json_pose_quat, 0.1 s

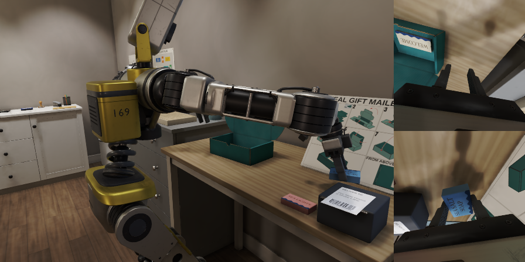R 490 -401 62, 15 -29 -95, 89 45 0, 51. L 428 254 140, 25 -11 -96, -8 99 -13, 40. Base. Camera -278 -804 386, 52 83 -23, 84 -54 -4
{"right": {"position": [0.490, -0.401, 0.062], "rotation": [0.142, 0.518, 0.839, -0.085], "gripper": 0.051}, "left": {"position": [0.428, 0.254, 0.140], "rotation": [0.124, -0.049, 0.989, -0.061], "gripper": 0.040}, "base": [0.000, 0.000, 0.000]}

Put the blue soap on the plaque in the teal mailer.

{"right": {"position": [0.488, -0.347, 0.071], "rotation": [0.141, 0.530, 0.832, -0.081], "gripper": 0.043}}
